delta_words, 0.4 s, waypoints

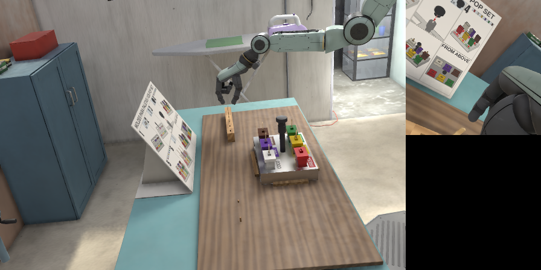R 33 578 1481, -9 100 2, -98 -10 19, 12, tips 19 34 148, 21 78 150, 8 52 89, -13 48 80. Base. Camera 724, -5 44 90, 99 12 0

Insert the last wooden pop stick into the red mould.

R down 8 near 1 tipaway 0 close 2t500501500i500497500m500500500r500500499 B500500500
